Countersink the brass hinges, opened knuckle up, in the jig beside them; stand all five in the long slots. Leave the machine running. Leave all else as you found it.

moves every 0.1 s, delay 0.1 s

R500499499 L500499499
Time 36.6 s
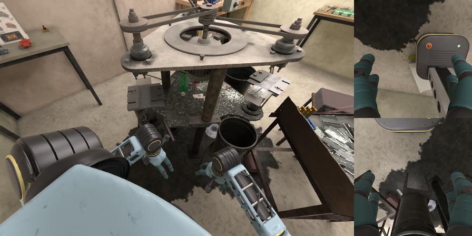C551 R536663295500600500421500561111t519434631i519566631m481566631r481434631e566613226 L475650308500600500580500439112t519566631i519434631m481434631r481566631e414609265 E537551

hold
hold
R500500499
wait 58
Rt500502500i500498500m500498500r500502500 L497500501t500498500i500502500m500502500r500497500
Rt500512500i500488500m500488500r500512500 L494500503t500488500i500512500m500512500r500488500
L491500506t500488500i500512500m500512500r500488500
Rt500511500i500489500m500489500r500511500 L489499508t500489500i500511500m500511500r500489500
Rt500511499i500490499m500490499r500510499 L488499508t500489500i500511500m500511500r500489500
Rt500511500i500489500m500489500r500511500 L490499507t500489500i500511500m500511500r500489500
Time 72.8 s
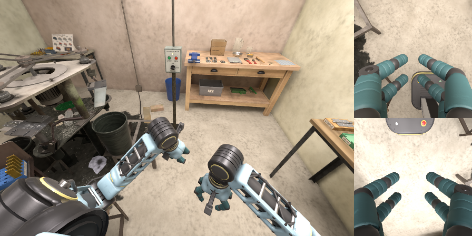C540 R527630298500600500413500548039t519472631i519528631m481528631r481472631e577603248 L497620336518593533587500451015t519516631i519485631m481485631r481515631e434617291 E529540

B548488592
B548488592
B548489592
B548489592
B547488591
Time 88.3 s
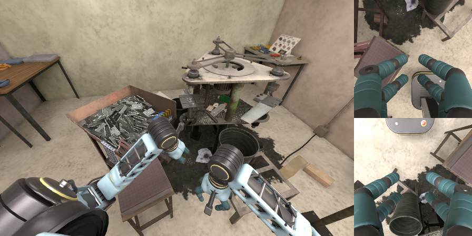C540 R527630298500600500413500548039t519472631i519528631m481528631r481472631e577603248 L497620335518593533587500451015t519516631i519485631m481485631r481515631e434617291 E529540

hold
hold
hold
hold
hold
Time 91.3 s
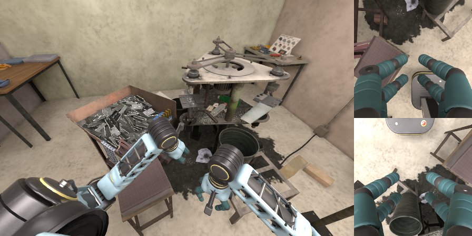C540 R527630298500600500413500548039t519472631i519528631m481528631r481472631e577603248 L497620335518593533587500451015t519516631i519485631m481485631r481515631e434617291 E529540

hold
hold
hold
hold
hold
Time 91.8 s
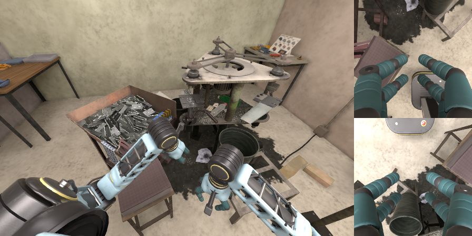C540 R527630298500600500413500548039t519472631i519528631m481528631r481472631e577603248 L497620335518593533587500451015t519516631i519485631m481485631r481515631e434617291 E529540

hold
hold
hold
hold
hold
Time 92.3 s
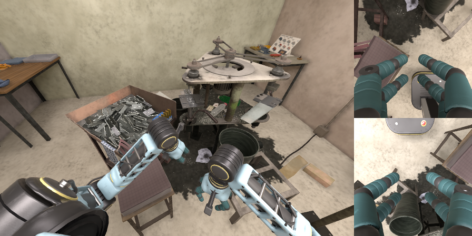C540 R527630298500600500413500548039t519472631i519528631m481528631r481472631e577603248 L497620335518593533587500451015t519516631i519485631m481485631r481515631e434617291 E529540

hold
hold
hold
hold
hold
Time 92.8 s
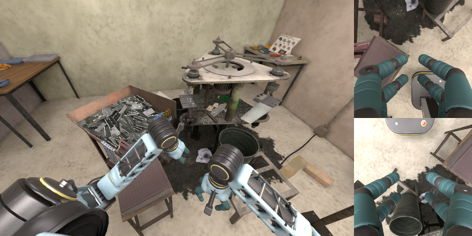C540 R527630298500600500413500548039t519472631i519528631m481528631r481472631e577603248 L497620335518593533587500451015t519516631i519485631m481485631r481515631e434617291 E529540

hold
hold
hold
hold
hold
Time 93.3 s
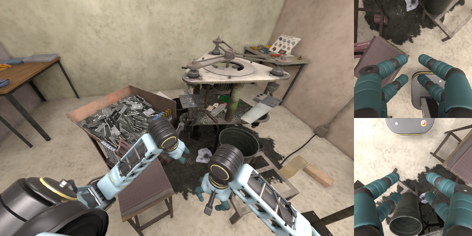C540 R527630298500600500413500548039t519472631i519528631m481528631r481472631e577603248 L497620335518593533587500451015t519516631i519485631m481485631r481515631e434617291 E529540

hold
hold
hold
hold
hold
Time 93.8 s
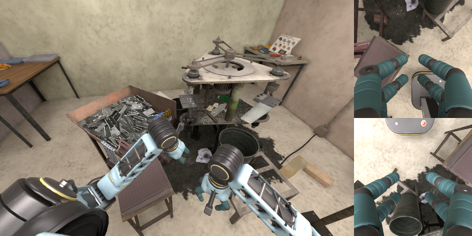C540 R527630298500600500413500548039t519472631i519528631m481528631r481472631e577603248 L497620335518593533587500451015t519516631i519485631m481485631r481515631e434617291 E529540

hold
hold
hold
L501499501501501500500
L504498505504503499500
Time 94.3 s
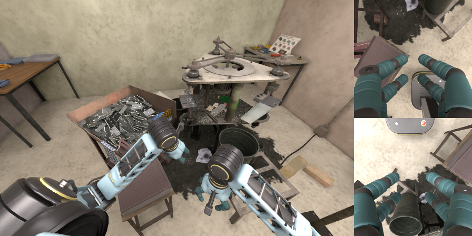C540 R527630298500600500413500548039t519472631i519528631m481528631r481472631e577603248 L497620335518593533587500451015t519516631i519485631m481485631r481515631e434617291 E529540

L509497512509507499500
L514495520514511499500
L518492528519515499500
L522488534524519499500
L526484539530524500500
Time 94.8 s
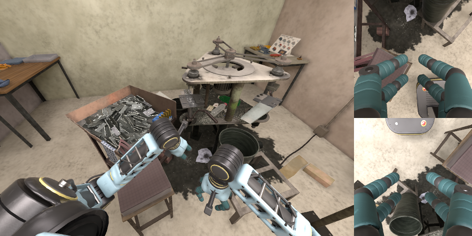C540 R527630298500600500413500548039t519472631i519528631m481528631r481472631e577603248 L501619341522588542582506443015t519516631i519485631m481485631r481515631e432616293 E529540

L529479542536528501500e480484516
L532475543541532504500e477481518
L533470542547535506500e474477519
L535466537552538510500
L534465530556541513500
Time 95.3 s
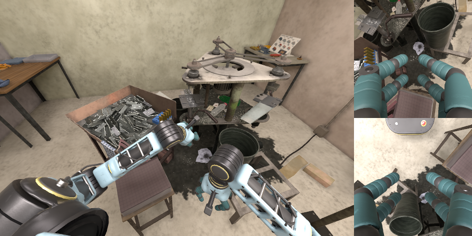C540 R527630298500600500413500548039t519472631i519528631m481528631r481472631e577603248 L514609360543559568553545428015t519516631i519485631m481485631r481515631e424608301 E529540

L533465519560543516500
L530468507563545519500
L524474494566547521500
L517480483570548524500
L508479476581549529500
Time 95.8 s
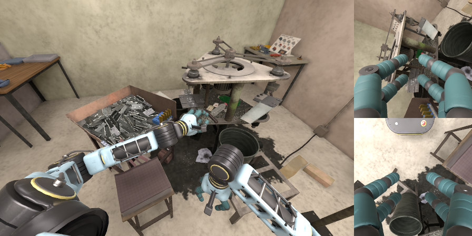C540 R527630298500600500413500548039t519472631i519528631m481528631r481472631e577603248 L528596366576516563502596473015t519516631i519485631m481484631r481515631e412595307 E529540

L496478473595549536500
L480489476604550544500e474437514
L458511486604550553500e473436507
L429536503596547562500e473439498
L397553523583543570500e472445489
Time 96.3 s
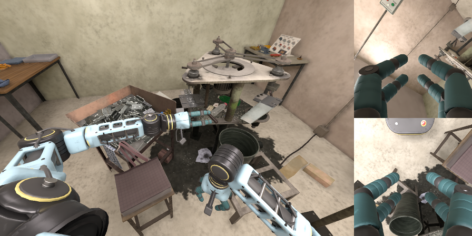C540 R527630298500600500413500548039t519472631i519528631m481528631r481472631e577603248 L526590357598509519479553582015t519516631i519484631m481484631r481516631e404577312 E529540

L367556540569536575500e471452481
L341548550554529577500e473461475
L324533550540521576500e475470471
L316517542527514574500e477477470
Re500501500 L319502527516506568500e480486469
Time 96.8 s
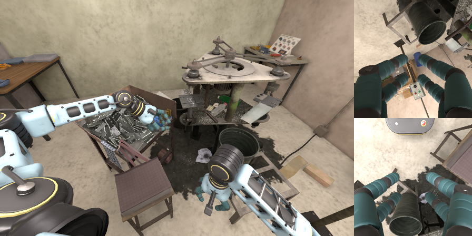C540 R527630298500600500413500548039t519472631i519528631m481528631r481472631e578603248 L476611371560578517526461588015t519516631i519484631m481484631r481516631e393558304 E529540

L330490512508501561500e482491471
L349483498502496552500e484498474
L372481487497494544500e488501478
L397482482495493535500e491503482
L423485482495493526500e494503487
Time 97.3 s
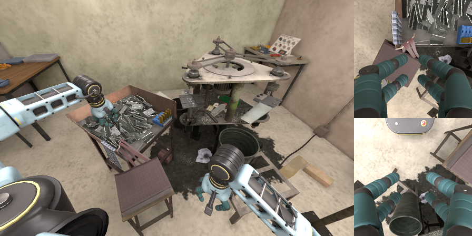C540 R527630298500600500413500548039t519472631i519528631m481528631r481472631e578603248 L406609377484595527554486583015t519516631i519484631m481484631r481516631e385554291 E529540

L449489485496494518500e496502491
L471493490
hold
hold
hold
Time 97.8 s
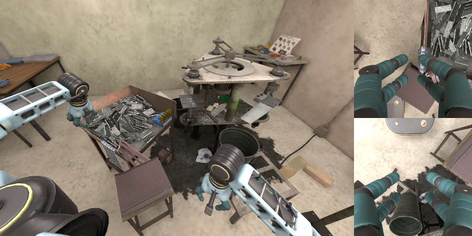C540 R527630298500600500413500548039t519472631i519528631m481528631r481472631e578603248 L389606373464591521551500586015t519516631i519484631m481484631r481516631e384555288 E529540

hold
hold
hold
R499498500500498500500
R497495506501494501500e501491508
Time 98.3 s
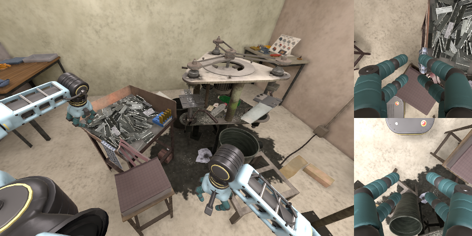C540 R527630298500600500413500548039t519472631i519528631m481528631r481472631e578603248 L389606373464591521551500586015t519516631i519484631m481484631r481516631e384555288 E529540

R493489514501488503500e503482517
R488482524502481505500e505469526
R484473533503475507500e506456533
R481464540505470508500e505443537
R480453546506467509500e504430538
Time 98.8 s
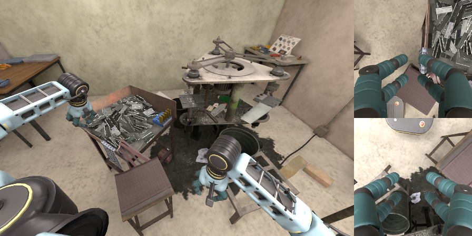C540 R524626304496600501405496532039t519472631i519528631m481528631r481472631e579595254 L389606373464591521551500586015t519516631i519484631m481484631r481516631e384555288 E529540

R479443549508467510500e501421535
R479432551511468511500e497413530
R479423551515472511500e494411521
R480417550518475511500e489413513
R481414546520480511500e486418505
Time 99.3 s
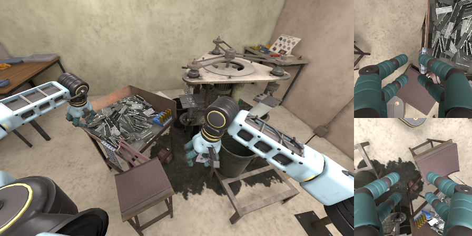C540 R514601326481598508403482485039t519472631i519528631m481528631r481472631e578558268 L389606373464591521551500586015t519516631i519484631m481484631r481516631e384554288 E529540

R483416540520483510500e484428499
R486424533519487508500e485441495
R490439524516491506500e487456494
R493459515512495504500e491472496
R497478507
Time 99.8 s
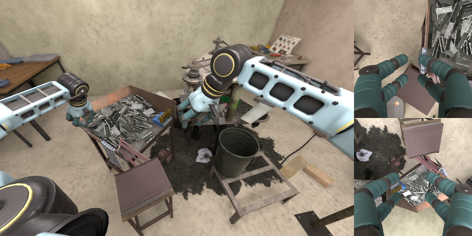C540 R508574340468592524410479462039t519472631i519528631m481528631r481472631e574538268 L389606373464591521551500586015t519516631i519484631m481484631r481516631e384555288 E529540

R499490502
hold
hold
hold
hold
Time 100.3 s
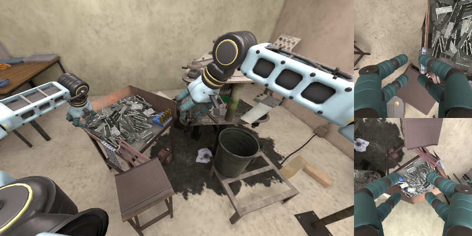C540 R507568342466589529411479459039t519472631i519528631m481528631r481472631e573534267 L389606373464591521551500586015t519516631i519484631m481484631r481516631e384555288 E529540

hold
R501499497
hold
hold
hold
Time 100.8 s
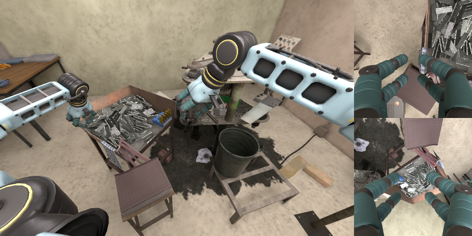C540 R507568342466589529411479459039t519472631i519528631m481528631r481472631e573534267 L389606373464591521551500586015t519516631i519484631m481484631r481516631e384555288 E529540

R501500498
B501500500
B506499500
B515498500
B525496499
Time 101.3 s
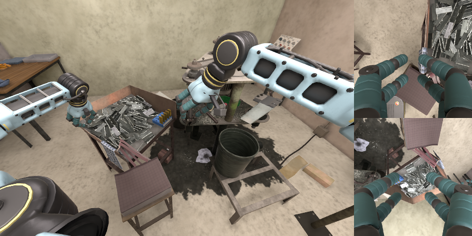C540 R508568342466589529411479459039t519472631i519528631m481528631r481472631e575535269 L389606373464591521551500586015t519516631i519484631m481484631r481516631e385555290 E529540

B534494499
B541493499
B548492499
L501499499 B553491498
B556490498
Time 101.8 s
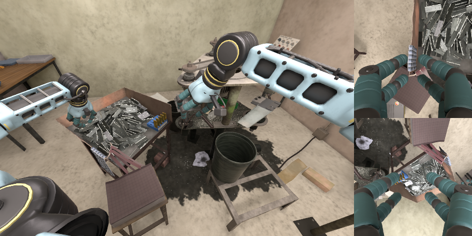C540 R508569343466589529411479459039t519472631i519528631m481528631r481472631e573535267 L389606373464591521551500586015t519516631i519484631m481484631r481516631e384555288 E529540

B558490498
B558490498
B556491498
B553491499
B548492499
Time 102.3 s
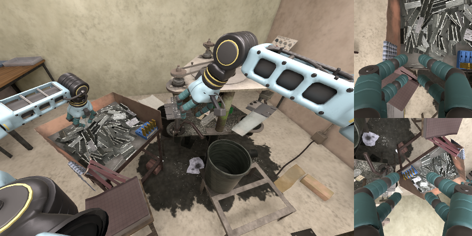C540 R507569342466589529411479459039t519472631i519528631m481528631r481472631e573534267 L389606373464591521551500586015t519516631i519484631m481484631r481516631e383554288 E529540

B541493499
B533495499
B525496499
B516497499
B508499500
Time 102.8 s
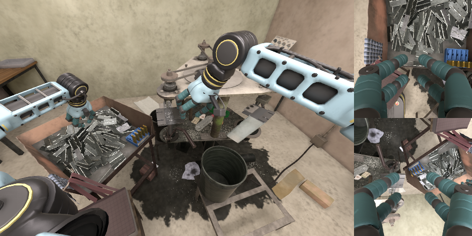C540 R507568342466589529411479459039t519472631i519528631m481528631r481472631e573534266 L388606372464591521551500586015t519516631i519484631m481484631r481516631e383554286 E529540

B508501499
B516502497
B529503495
B539504494
B547506493
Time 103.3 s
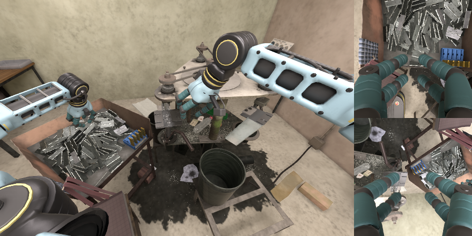C540 R508568343466589529411480459039t519472631i519528631m481528631r481472631e575535270 L389606374464591522551499586015t519516631i519484631m481484631r481516631e385555291 E529540

B552506492
B554506492
R499498496 B551506492
B546506493
B538505494
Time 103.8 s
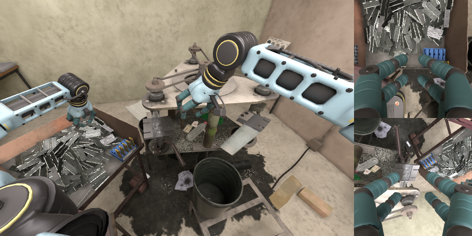C540 R507569342466589529411479459039t519472631i519528631m481528631r481472631e573534266 L389606372464591521551500586015t519516631i519484631m481484631r481516631e383554287 E529540

B529503495
B517502497
hold
hold
hold
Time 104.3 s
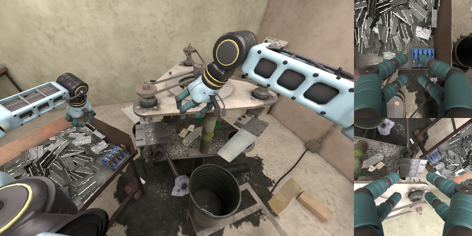C540 R507568341466589529411479459039t519472631i519528631m481528631r481472631e573534265 L388606372464591521551500586015t519516631i519484631m481484631r481516631e383554286 E529540

hold
hold
hold
hold
hold
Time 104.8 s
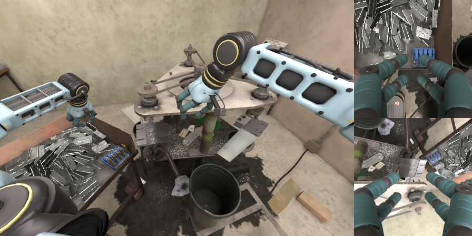C540 R507569342466589529411479459039t519472631i519528631m481528631r481472631e573534267 L389606373464591521551500586015t519516631i519484631m481484631r481516631e384555288 E529540

hold
hold
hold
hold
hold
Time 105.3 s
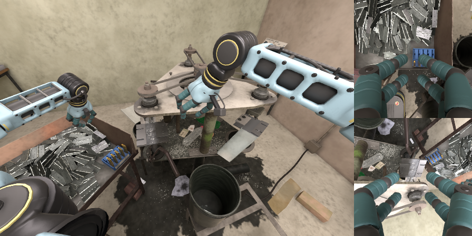C540 R507568342466589529411479459039t519472631i519528631m481528631r481472631e573534267 L389606373464591521551500586015t519516631i519484631m481484631r481516631e384555288 E529540

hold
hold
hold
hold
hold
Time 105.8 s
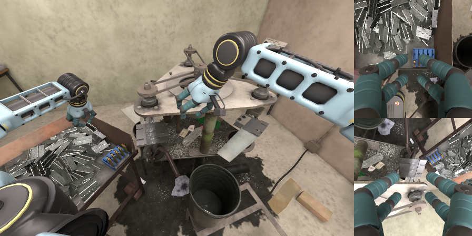C540 R507568342466589529411479459039t519472631i519528631m481528631r481472631e573534267 L389606373464591521551500586015t519516631i519484631m481484631r481516631e384555288 E529540

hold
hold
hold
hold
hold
